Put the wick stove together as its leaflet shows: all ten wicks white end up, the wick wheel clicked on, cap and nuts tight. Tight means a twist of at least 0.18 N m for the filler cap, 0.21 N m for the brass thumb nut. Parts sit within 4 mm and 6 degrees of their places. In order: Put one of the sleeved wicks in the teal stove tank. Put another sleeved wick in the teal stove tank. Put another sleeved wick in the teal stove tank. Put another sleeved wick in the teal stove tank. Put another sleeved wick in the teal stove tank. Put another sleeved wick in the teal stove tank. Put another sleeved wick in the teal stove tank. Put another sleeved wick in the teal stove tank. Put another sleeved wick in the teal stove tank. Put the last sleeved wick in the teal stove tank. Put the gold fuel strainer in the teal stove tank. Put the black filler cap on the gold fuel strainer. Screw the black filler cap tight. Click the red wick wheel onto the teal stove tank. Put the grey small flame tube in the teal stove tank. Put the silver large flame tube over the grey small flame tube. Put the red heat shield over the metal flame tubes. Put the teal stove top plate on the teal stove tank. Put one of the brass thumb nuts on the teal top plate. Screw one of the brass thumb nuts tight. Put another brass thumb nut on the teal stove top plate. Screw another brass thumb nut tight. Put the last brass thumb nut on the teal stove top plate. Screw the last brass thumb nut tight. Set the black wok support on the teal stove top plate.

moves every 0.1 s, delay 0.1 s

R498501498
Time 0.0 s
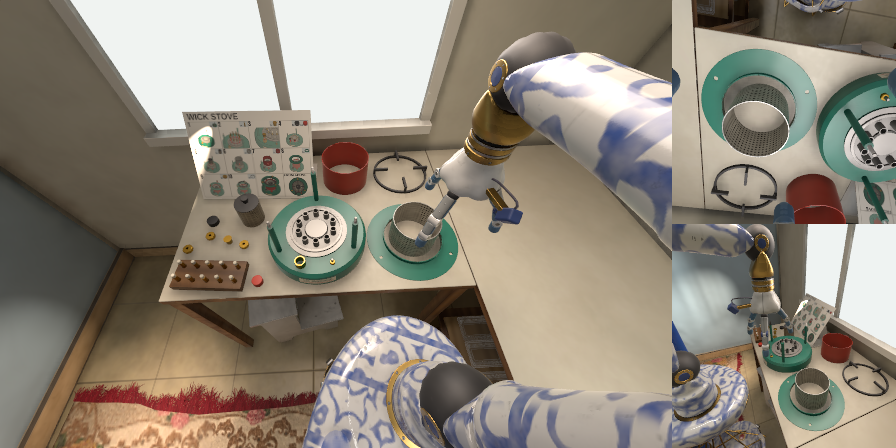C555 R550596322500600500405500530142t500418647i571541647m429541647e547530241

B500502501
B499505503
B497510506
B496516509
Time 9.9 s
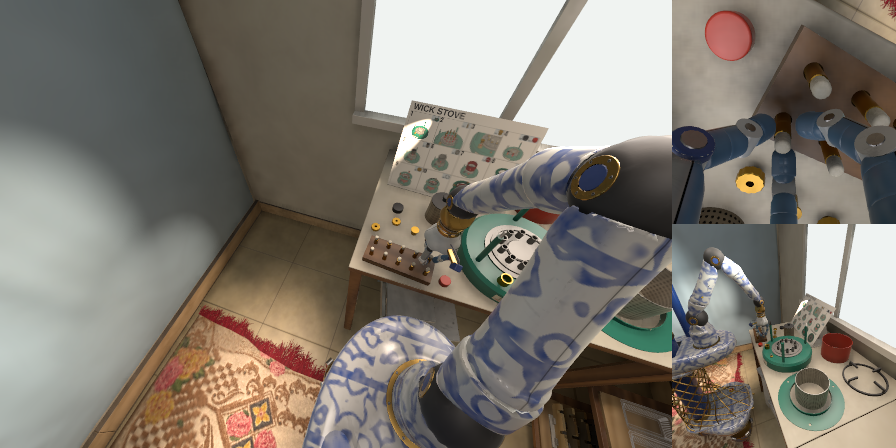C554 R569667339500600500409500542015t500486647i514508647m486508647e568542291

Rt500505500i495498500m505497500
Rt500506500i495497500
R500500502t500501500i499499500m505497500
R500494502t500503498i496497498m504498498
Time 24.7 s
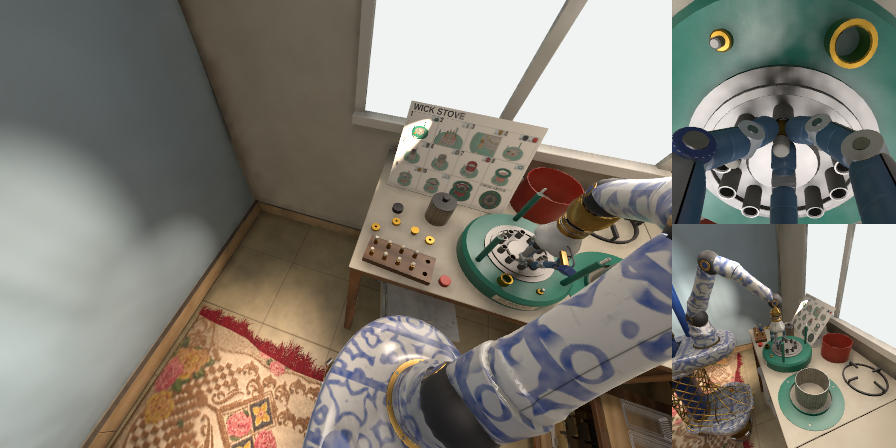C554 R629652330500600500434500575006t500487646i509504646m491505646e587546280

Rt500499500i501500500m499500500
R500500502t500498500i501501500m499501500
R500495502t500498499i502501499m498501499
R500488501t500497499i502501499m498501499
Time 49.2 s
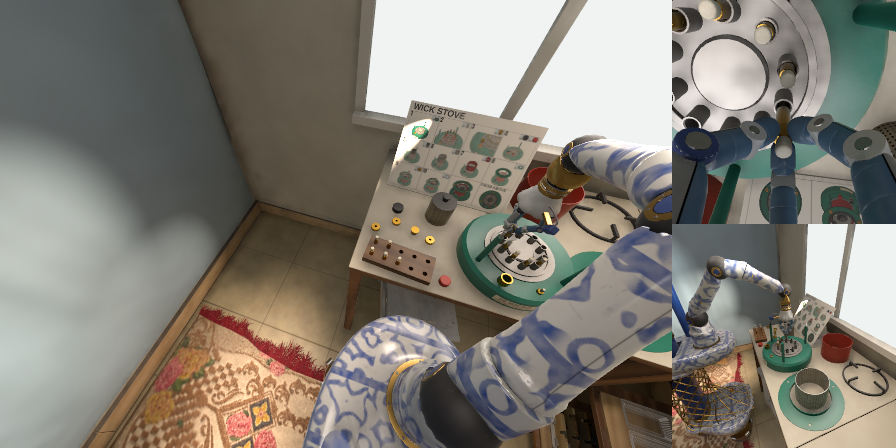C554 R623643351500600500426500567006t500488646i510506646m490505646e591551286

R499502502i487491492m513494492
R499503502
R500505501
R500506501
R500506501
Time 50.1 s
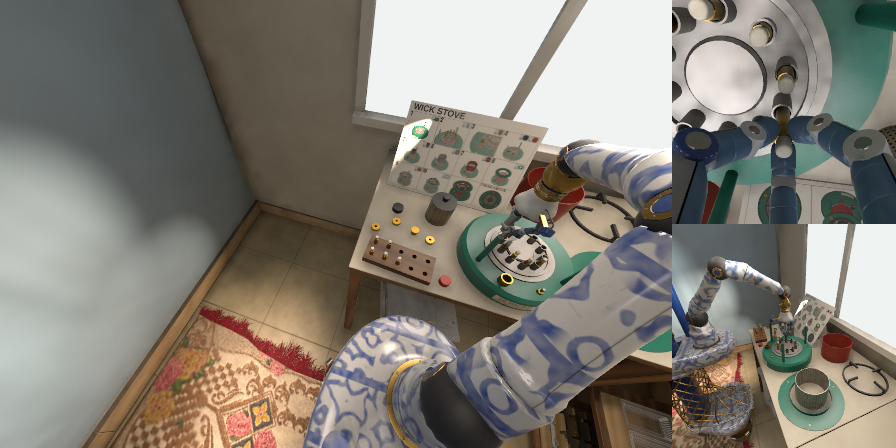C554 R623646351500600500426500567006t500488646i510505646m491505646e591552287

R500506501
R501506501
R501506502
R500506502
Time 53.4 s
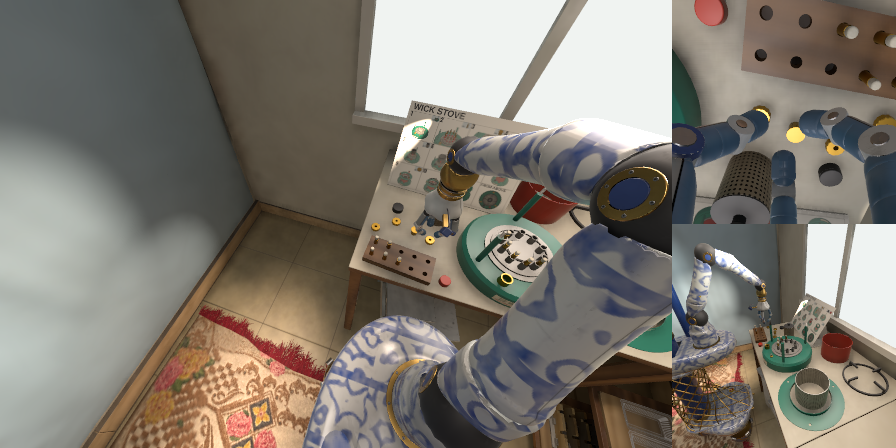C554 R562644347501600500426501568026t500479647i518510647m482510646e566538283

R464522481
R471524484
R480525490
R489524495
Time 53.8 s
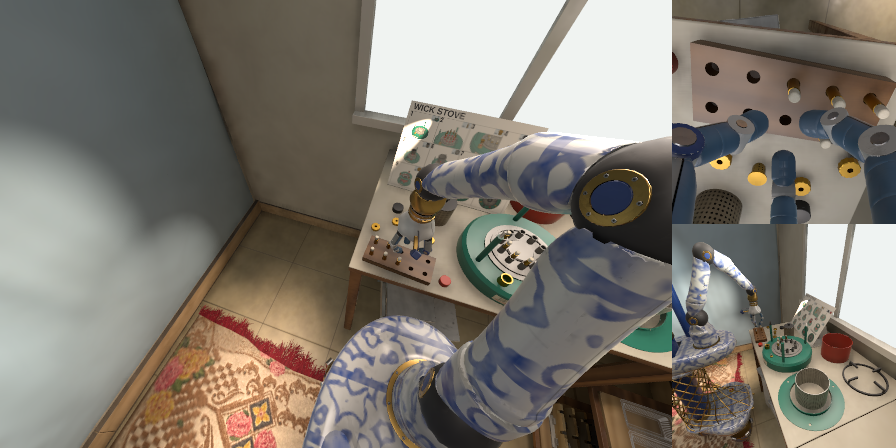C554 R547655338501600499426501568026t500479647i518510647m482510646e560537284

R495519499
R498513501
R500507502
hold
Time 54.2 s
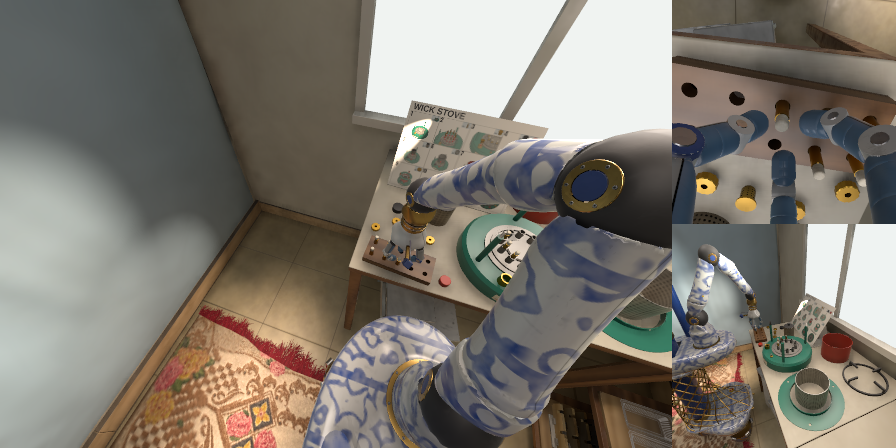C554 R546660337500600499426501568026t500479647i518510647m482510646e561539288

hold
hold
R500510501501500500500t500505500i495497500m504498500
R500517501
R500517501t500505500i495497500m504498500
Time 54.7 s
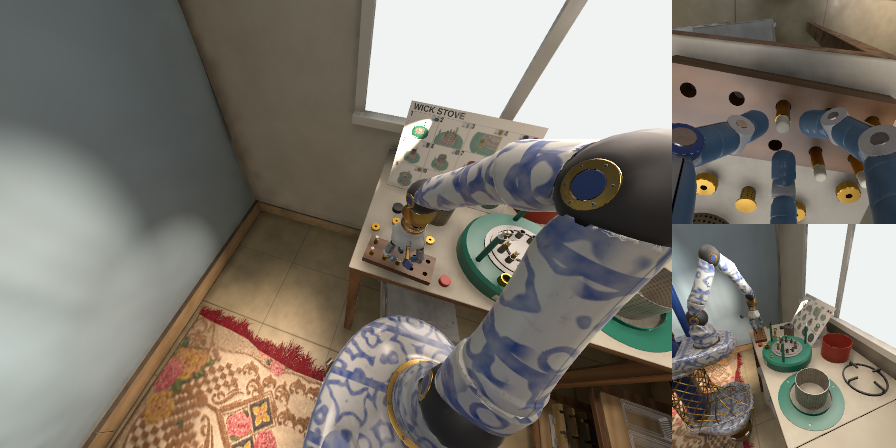C554 R546663337500600500426500568022t500481647i516510647m483510647e562540290

R500513501t500505500i494497499m504498500
R499507501t500505500i494497499m504498500
R500503501t500505500i495497500m504498500
Rt500505500i496497500m505497500
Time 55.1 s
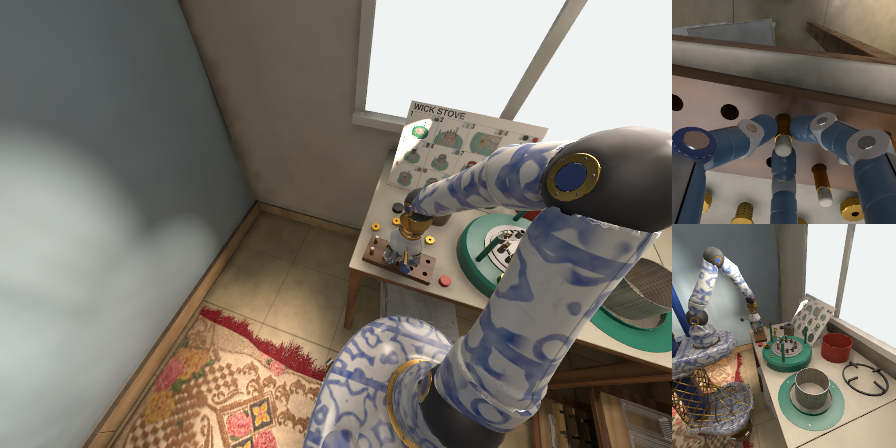C554 R546667337500600500426500568010t500487647i510506647m487507647e562541293

R500501502t500503498i497498498m503498498
R500495502t500506496i492495494m508495495
R500487502t500510494i487492491m513492492
R503479504t500511494i486492491m514492492
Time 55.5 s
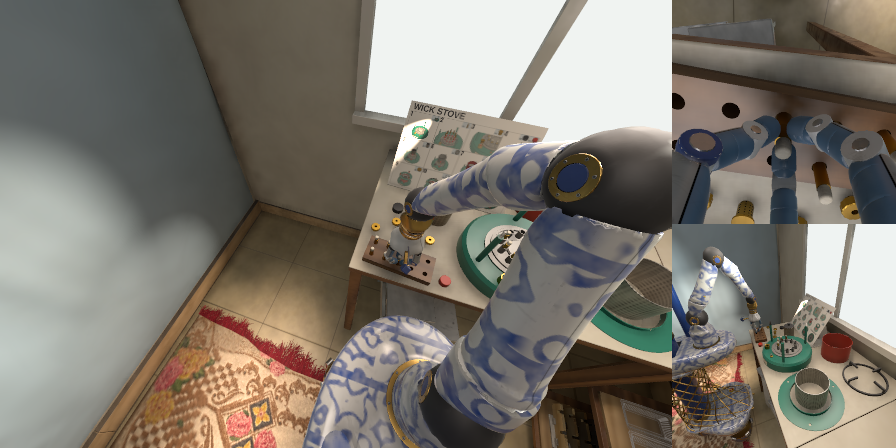C554 R546665337500600500426500568008t500488647i509505647m488507647e562541291

R509474507500501500500i487493492m513493492
R521474514500503500500
R532477521500506500500
R538482525500507500500t500510495
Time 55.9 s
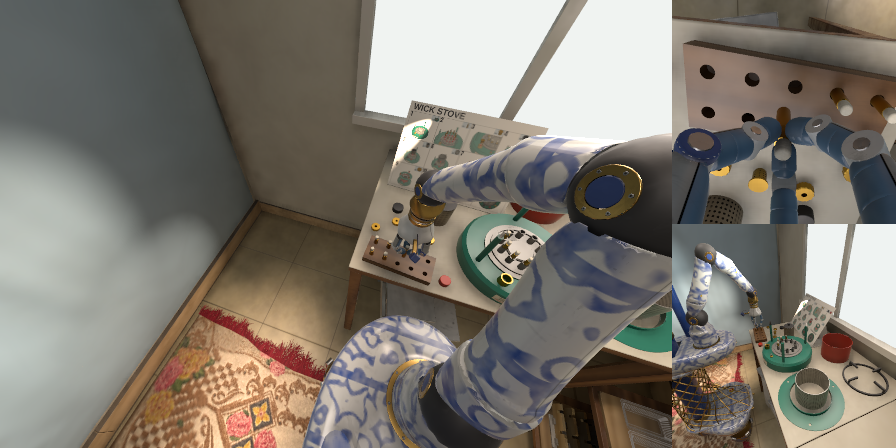C554 R553653342500600501429500570006t500489646i509505646m489506646e563537284

R540487526500507500500
R542490525500507500500
R544490523500507500500e515504499
R545490520500506499500
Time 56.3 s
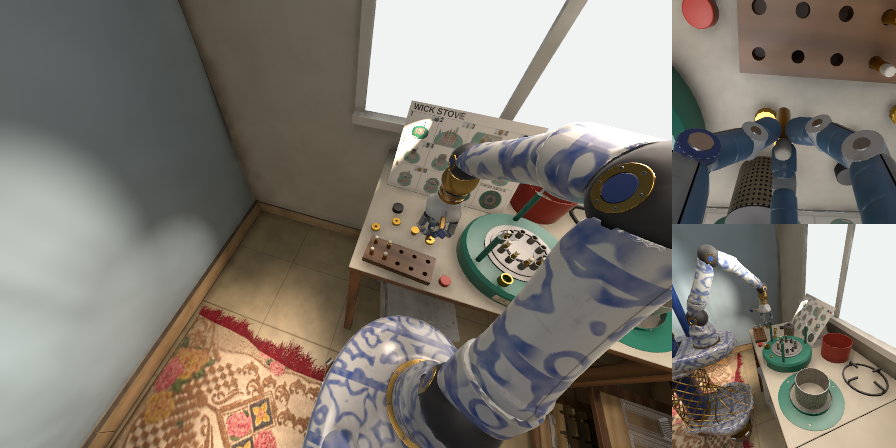C554 R569647351500600501436499577006t500489646i509505646m489506646e568540286

R546491516500506499500
R546491512500507499500
R548490508500507499500
R548490504500507500500
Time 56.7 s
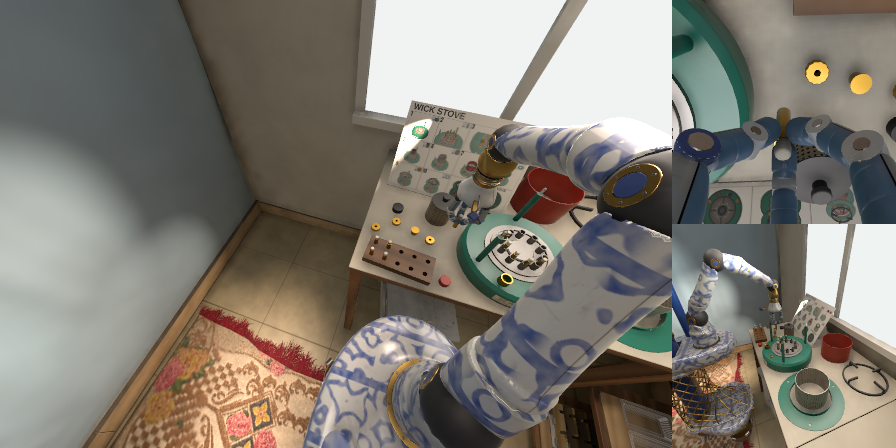C554 R589642358500600500444500583006t500489646i509505646m489506646e576544289

R548491501500507500500
R548492498500507499500
R548495496500507499500
R545500496500506499500
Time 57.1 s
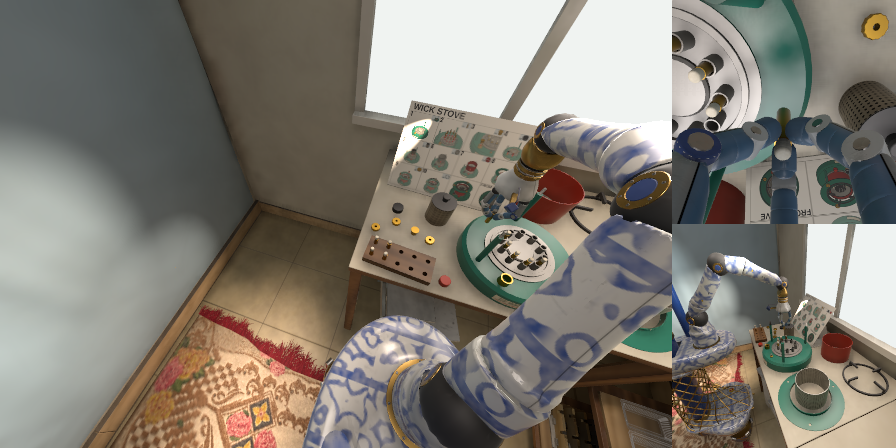C554 R611637358500600500453500588006t500489646i509505646m489506646e584548290

R540505496500505499500
R527513498500503500500
R516518500
R508517501
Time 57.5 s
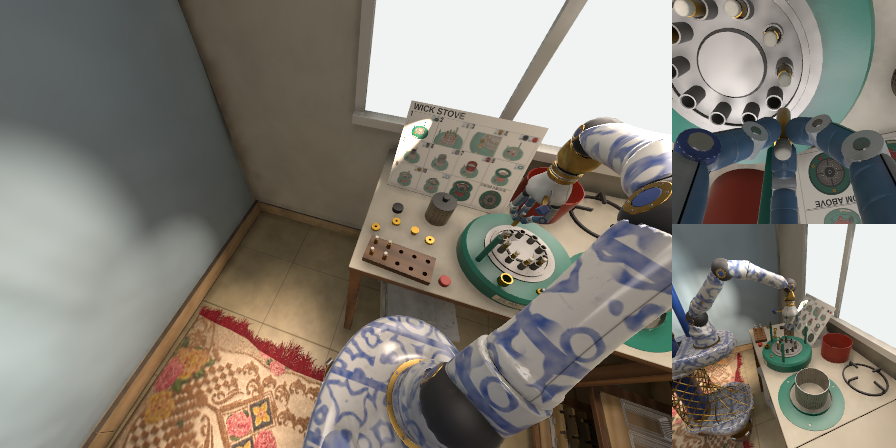C554 R628639356500600500460500591006t500489646i509505646m489506646e591554291

R502513501
hold
R499503502
hold
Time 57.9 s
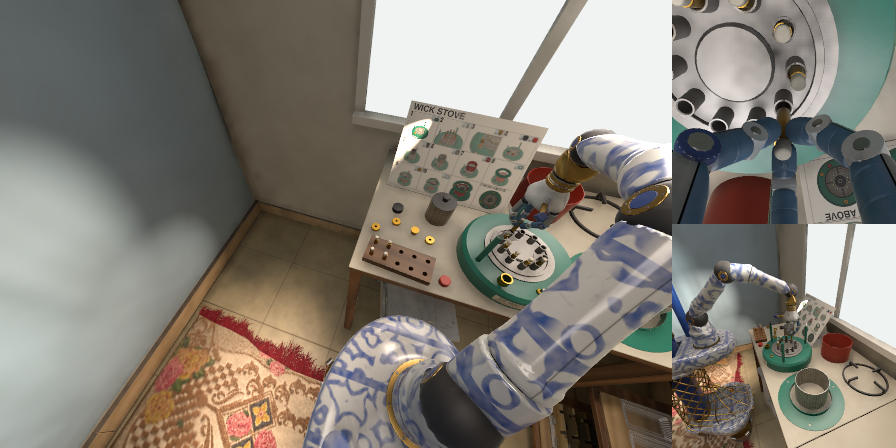C554 R630644356500600500460500592006t500489646i509505646m489506646e593556292

hold
hold
R501502501
R501504501
R500505501
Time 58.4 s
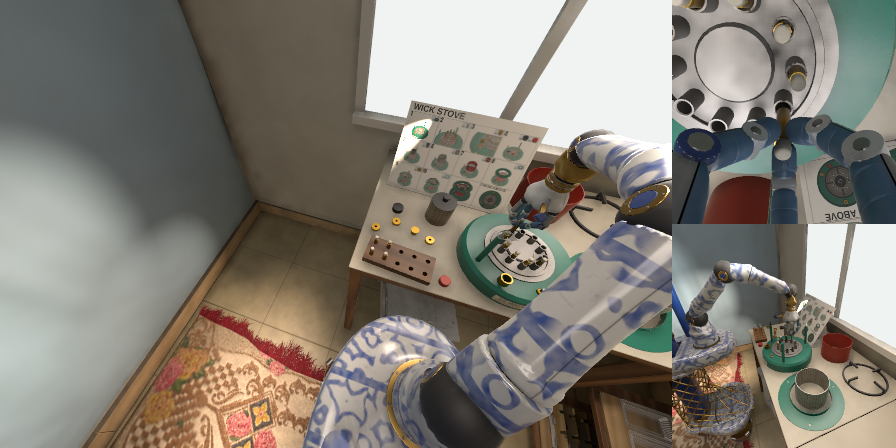C554 R630644356500600500460500592006t500489646i509505646m489506646e593556292

R500506501
R500506501i486494492m512492493
R500506502
R500506502
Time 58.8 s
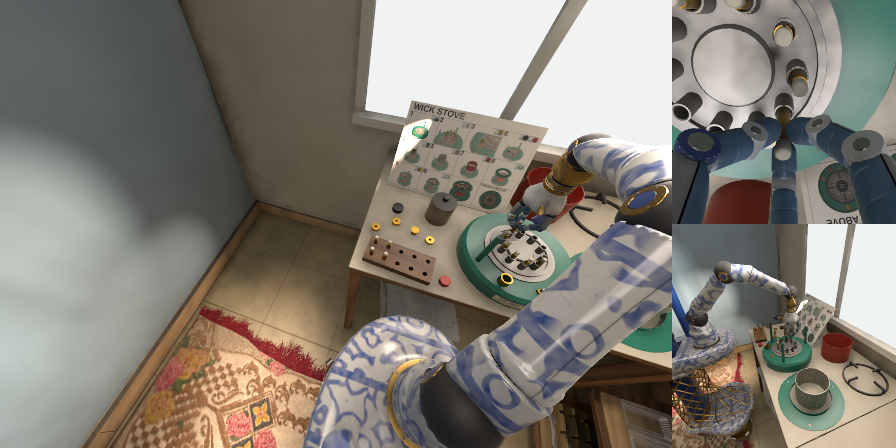C554 R630646356500600500460500592006t500489646i509505646m489506646e593556292

R500506502t500508496i488495493m510493494
R500506501t500506497i490496495m508495496
R500506501
R501506502
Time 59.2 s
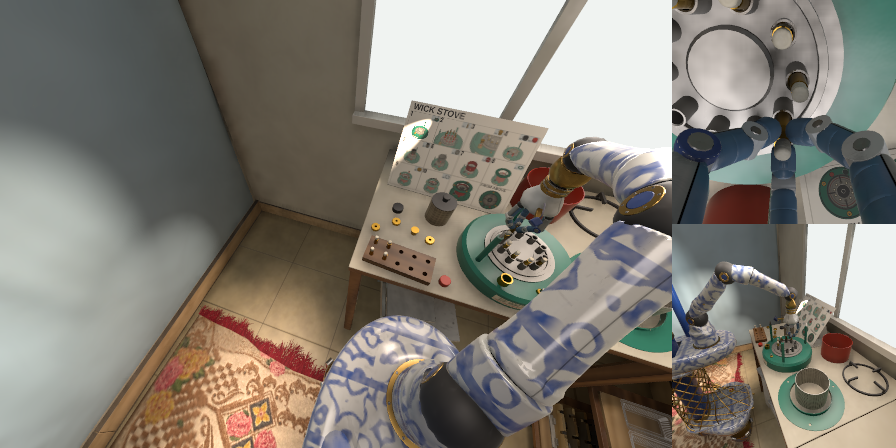C554 R630649356500600500460500592007t500489646i508506646m488506646e594557293

R501506502m509495495
R500506502
R500506501
R500506501
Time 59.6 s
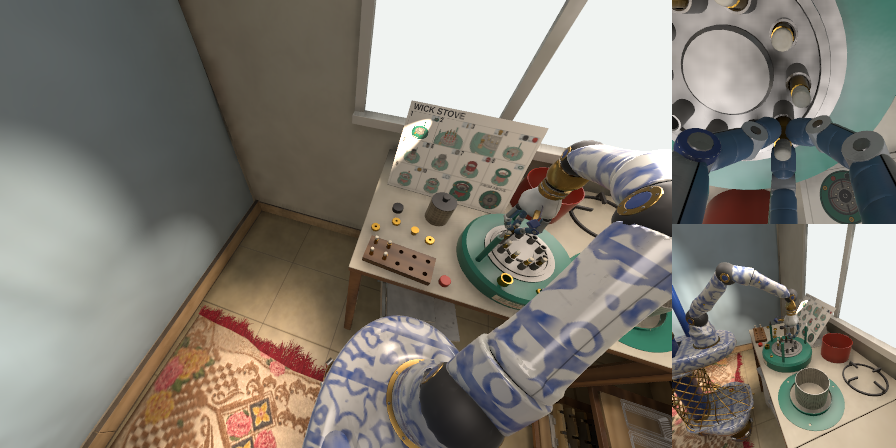C554 R630650356500600500460500592007t500489646i508506646m488506646e594558293

R500505502
R500504502
hold
hold
Rt500505497i492496495m507496496
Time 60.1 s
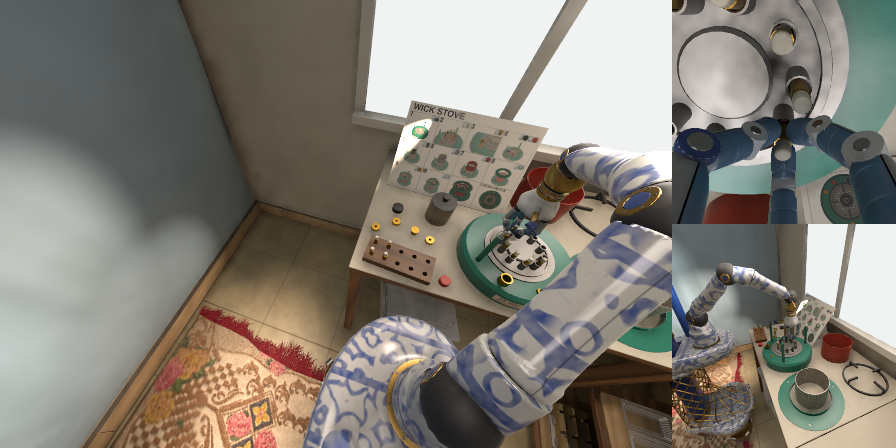C554 R630652356500600500460500592007t500488646i509505646m488506646e594558293

R500501502t500502499i497499499m503499499
Rt500499500i501500500m499500500
R501500502t500499500i501501500m499501500
R501495501t500498500i502501500m498501500
R499488502t500498500i502502500m498501500
R493481503t500494500i506504500m495503500
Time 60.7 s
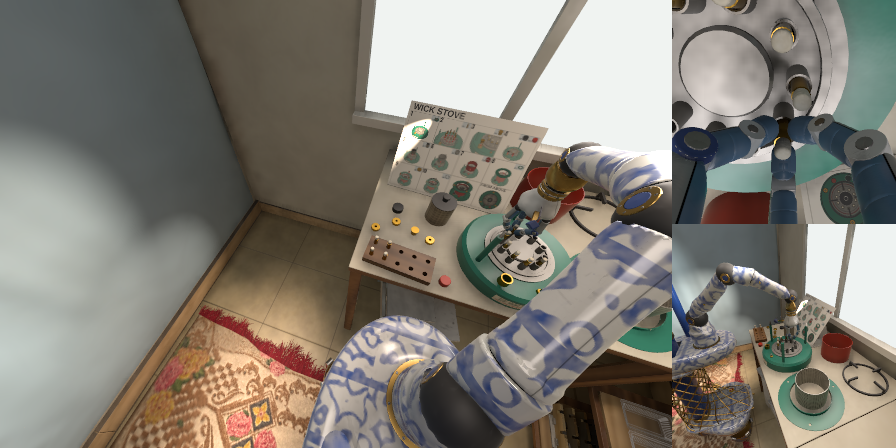C554 R630650356500600500460500592011t500486646i511506646m486507647e594557293

R486477506t500493500i507504500
R472484510500498500500
R460494514500496500500e481482492
R454501515500495500500
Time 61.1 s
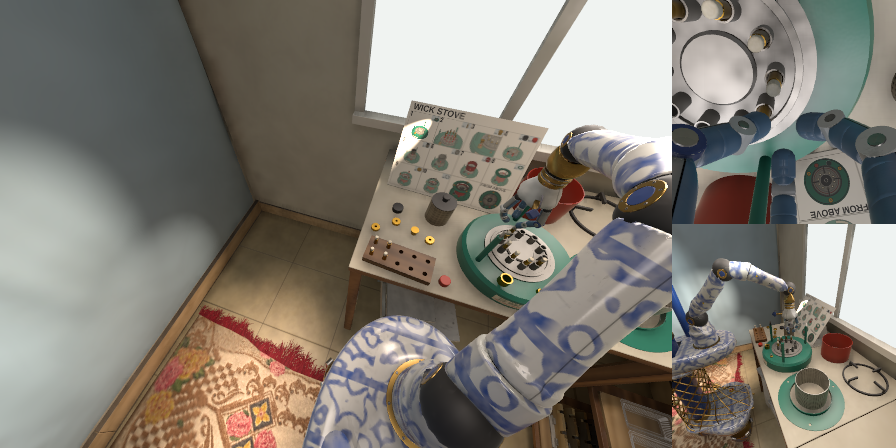C554 R620641359500600500458500591024t500480646i517510646m482510647e588552292

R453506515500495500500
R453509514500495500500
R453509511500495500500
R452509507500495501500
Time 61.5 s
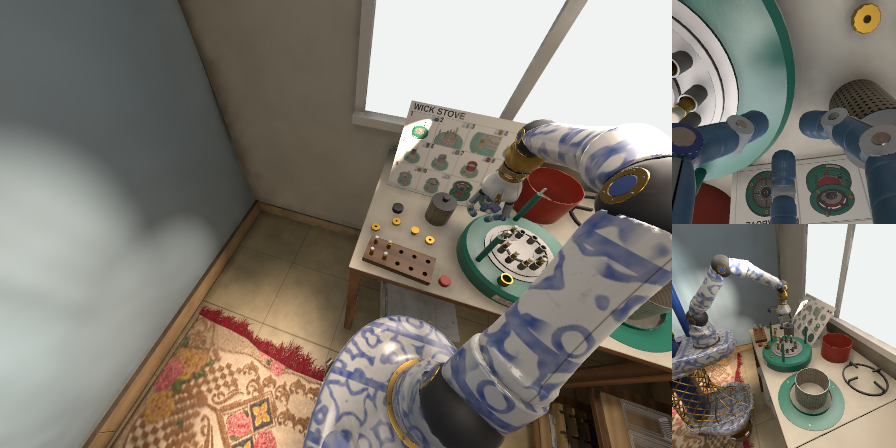C554 R599644364501600501451500587025t500479646i518511647m482510647e580549294

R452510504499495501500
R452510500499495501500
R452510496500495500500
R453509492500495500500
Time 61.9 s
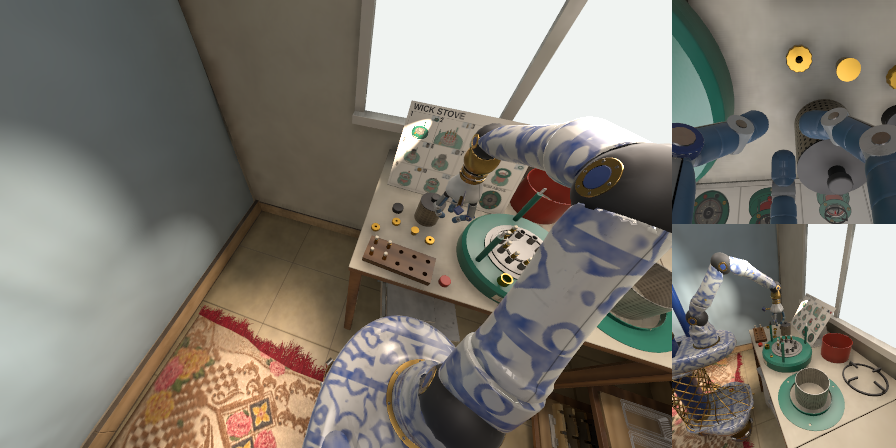C554 R578647364501600500444500583025t500479646i518511647m482510647e572546295

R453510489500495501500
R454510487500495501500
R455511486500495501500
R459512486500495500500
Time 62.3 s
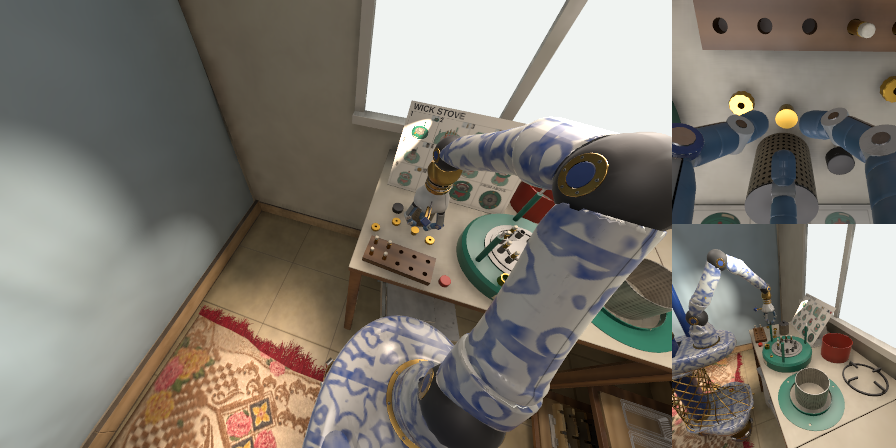C554 R557651358501600501438500579025t500479646i518511647m482510647e565543294

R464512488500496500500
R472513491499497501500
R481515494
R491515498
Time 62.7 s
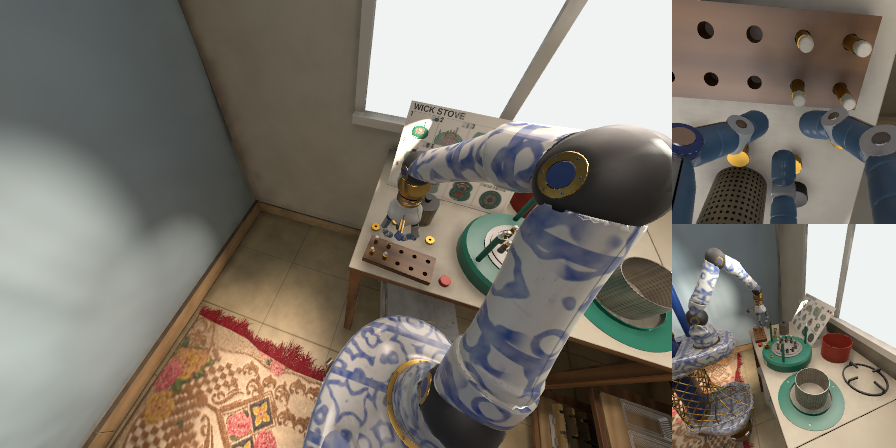C554 R543656352501600500434500575025t500479646i518511647m482510647e560543296

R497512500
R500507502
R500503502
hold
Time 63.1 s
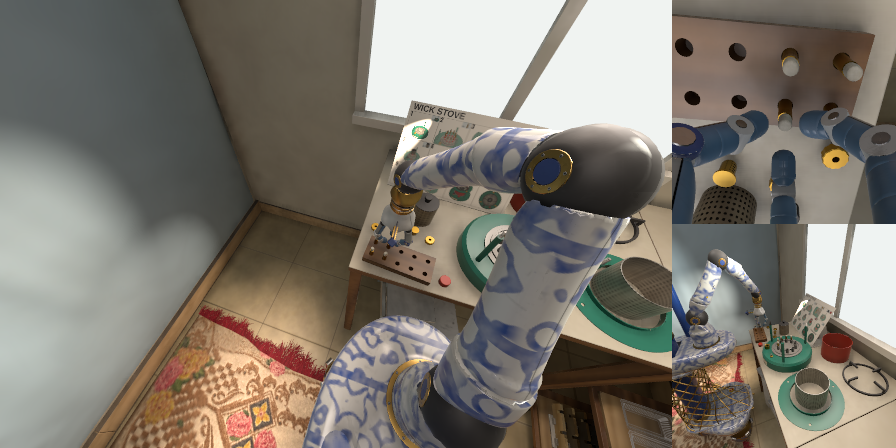C554 R541660352500600500434500575025t500479646i518511647m482510647e560544297

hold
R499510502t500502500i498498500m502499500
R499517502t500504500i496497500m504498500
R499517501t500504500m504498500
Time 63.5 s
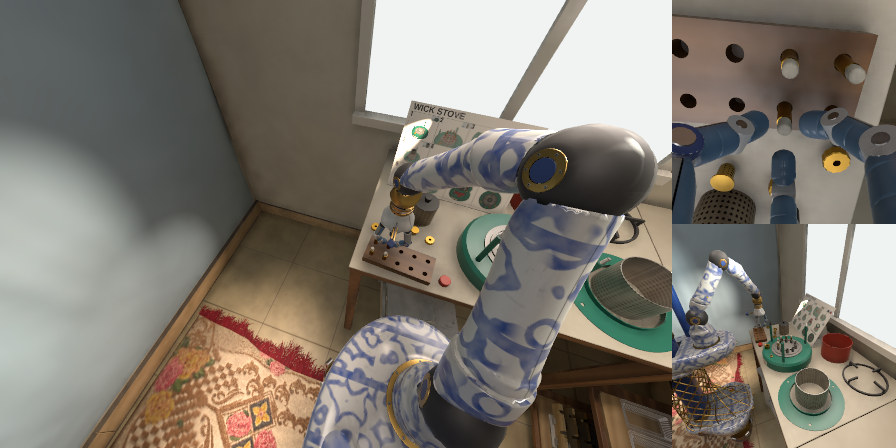C554 R541664352500600500434500575022t500481646i516509647m483509647e560546300

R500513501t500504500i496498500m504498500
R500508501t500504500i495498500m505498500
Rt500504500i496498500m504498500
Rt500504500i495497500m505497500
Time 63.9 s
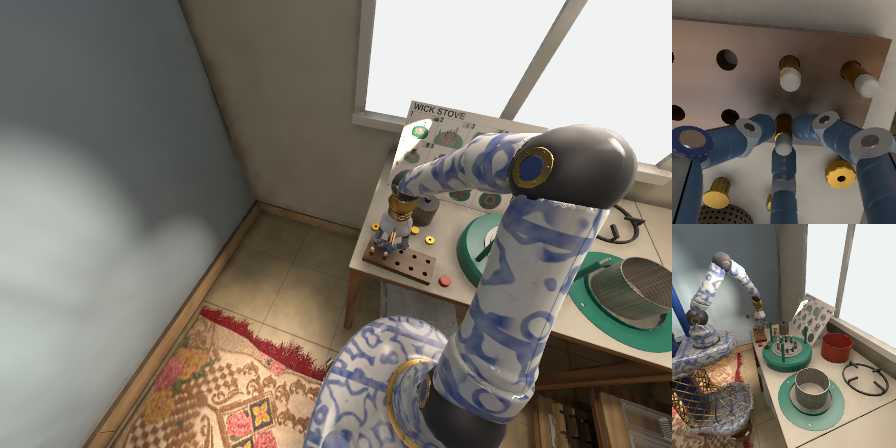C554 R541667352500600500434500575012t500486646i512507647m488507647e560547302

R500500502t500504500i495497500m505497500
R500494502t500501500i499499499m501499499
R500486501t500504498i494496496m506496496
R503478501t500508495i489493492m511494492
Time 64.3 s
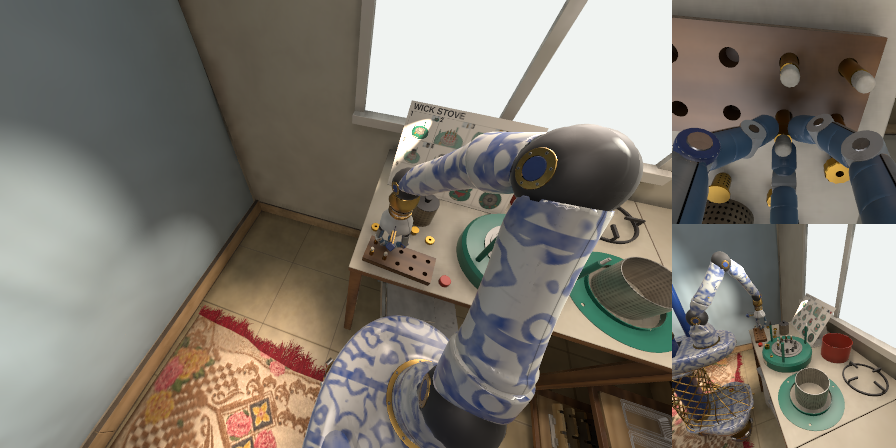C554 R541663352500600500434500575009t500487647i510506647m489506647e560545299

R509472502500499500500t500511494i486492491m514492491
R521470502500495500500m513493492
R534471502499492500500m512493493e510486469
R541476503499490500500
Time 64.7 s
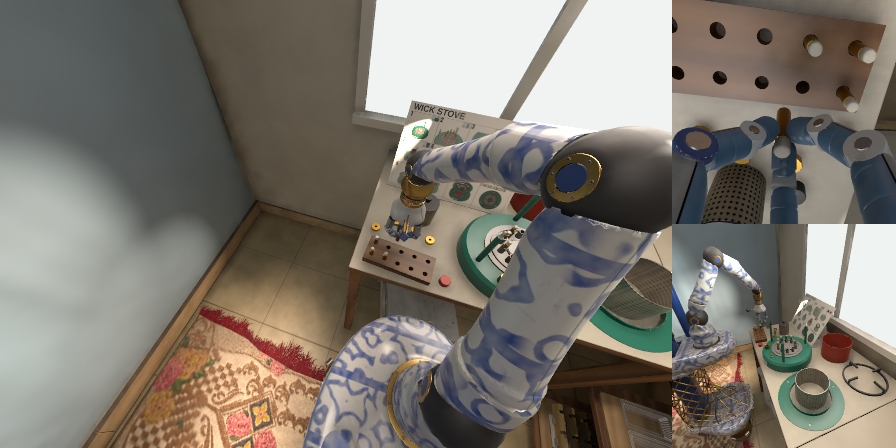C554 R548651352500600501430500571006t500488646i509505646m491506646e561541292

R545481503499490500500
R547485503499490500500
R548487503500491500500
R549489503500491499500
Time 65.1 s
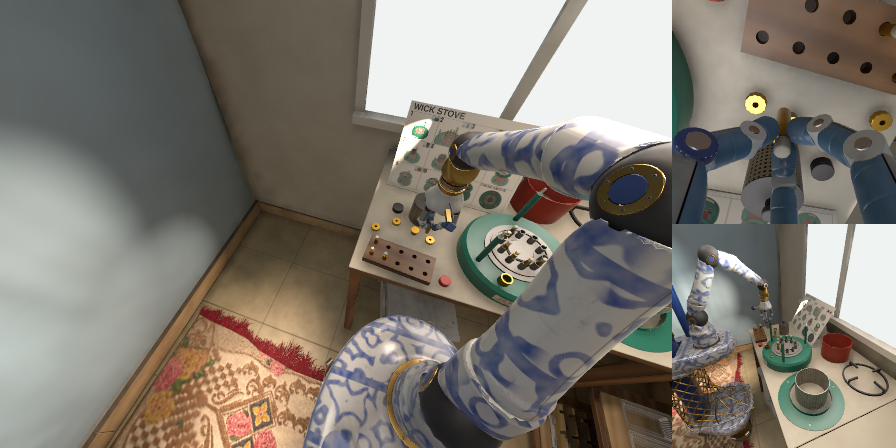C554 R571641353499600501419499558006t500488646i509505646m490506646e570540285

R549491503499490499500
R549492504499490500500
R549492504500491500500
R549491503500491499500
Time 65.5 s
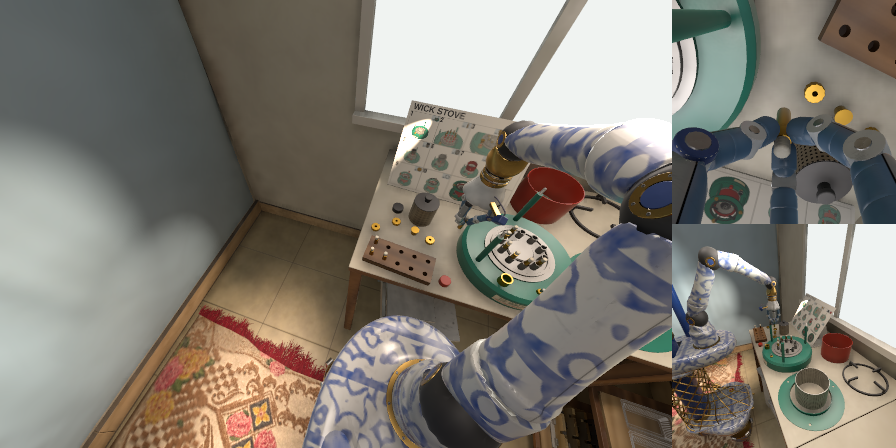C554 R593637354499600500411499546006t500488646i509505646m490506646e578543284

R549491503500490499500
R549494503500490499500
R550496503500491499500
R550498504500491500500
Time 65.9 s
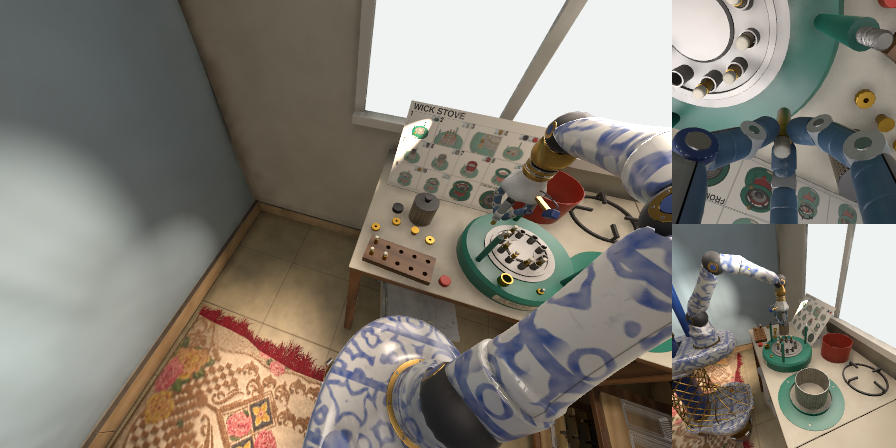C554 R615633355500600500405500532006t500488646i509505646m490506646e588548285

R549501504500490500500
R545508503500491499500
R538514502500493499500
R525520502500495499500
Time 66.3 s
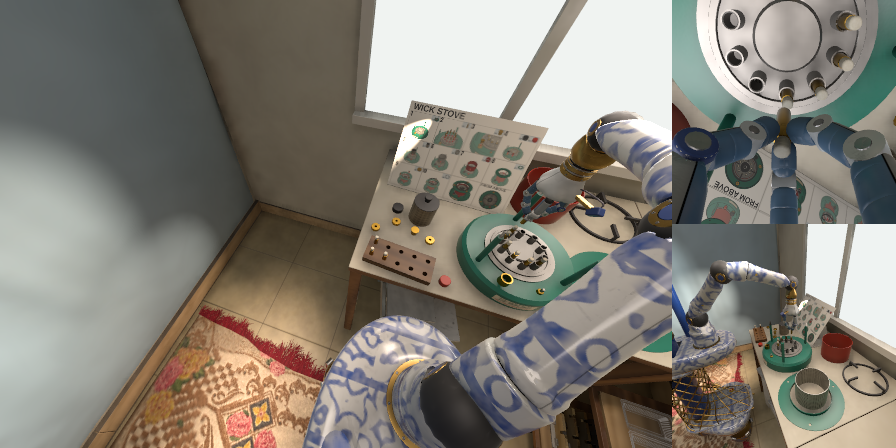C554 R635636356499600500402499518006t500488646i509505646m490506646e598558288

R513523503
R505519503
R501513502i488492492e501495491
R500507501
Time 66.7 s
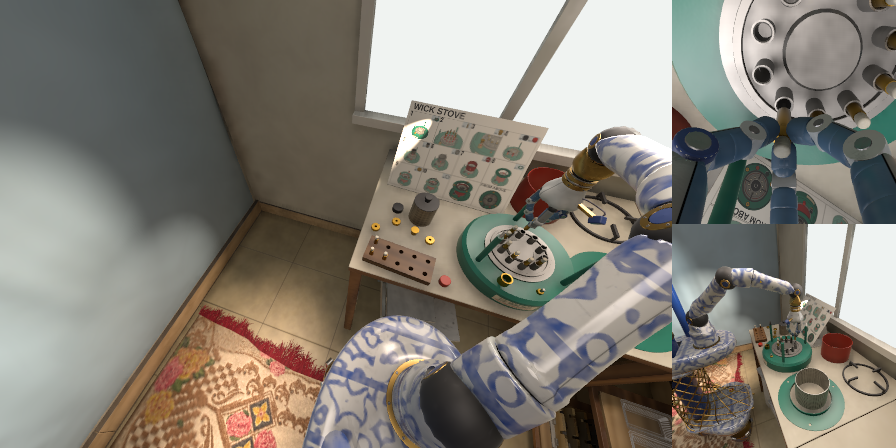C554 R638643356500600500401500516006t500488646i509505646m490506646e601561290

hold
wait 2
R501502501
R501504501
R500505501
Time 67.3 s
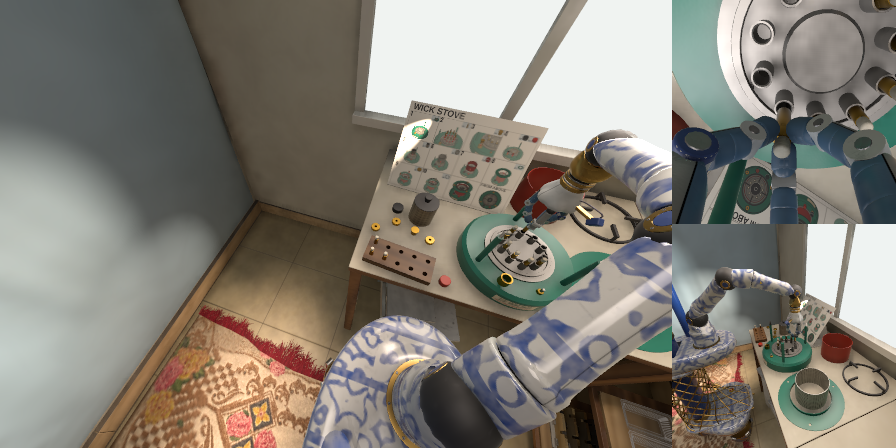C554 R638644356500600500401500517006t500488646i509505646m490506646e602562289

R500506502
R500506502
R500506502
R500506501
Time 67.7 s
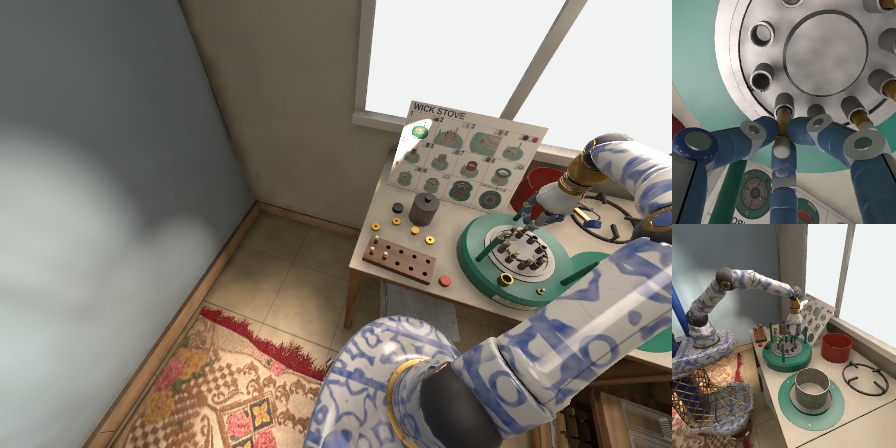C554 R638646356500600500401500517006t500488646i509505646m490506646e602562289

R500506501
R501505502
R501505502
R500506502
